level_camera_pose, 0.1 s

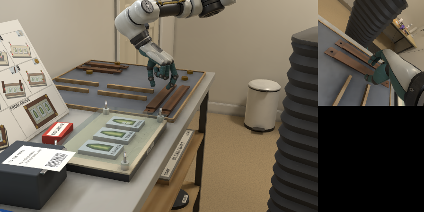R 18 375 1202, 1 100 0, 96 -1 -29, 38, tips 14 20 125, 24 73 125, 6 73 125, -10 40 66, -21 39 59. Base. Camera 434, 1 35 94, 100 -3 0
R505594550501600500596499471038t500500500i500500500m500500500r500500500l500500500 B500500500

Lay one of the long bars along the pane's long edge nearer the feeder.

R505599551501600500596499472038i500499500r500501499l501500500
